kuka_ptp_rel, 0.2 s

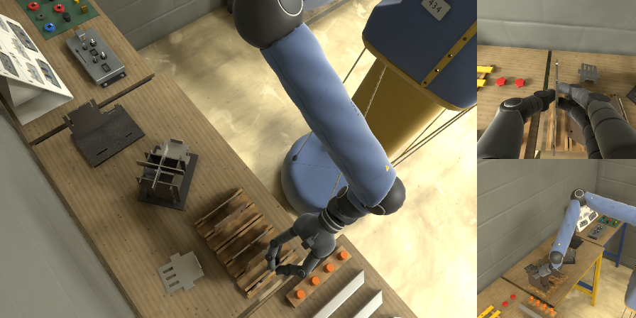R joints 102 0 -123 104 -72 -39 -66, 805 101 197, 70 -8 -71, -11 -99 1, 0, tips 0 -11 176, 15 9 178, -15 10 178. Torso joints 868. Base. Camera 1037 78 1187, -34 -24 -91, -70 71 8

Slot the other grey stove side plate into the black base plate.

PTP_REL {A1 0.10, A2 0.04, A3 0.03, A4 0.15, A5 -0.06, A6 0.06, A7 0.09}
